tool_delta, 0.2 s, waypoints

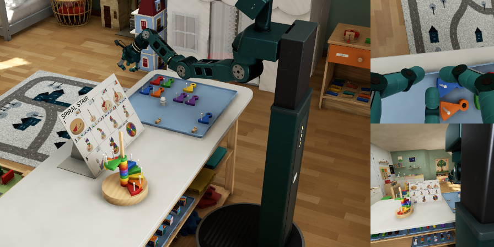R -279 1145 2413, -25 84 48, 86 -4 52, 22, tips 0 -20 152, 16 9 152, -16 9 152. Base. Camera 1327, 0 52 85, 100 -1 0

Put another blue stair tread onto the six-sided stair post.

R474545540503487538501t500500500i499500500m500500500 B500500500
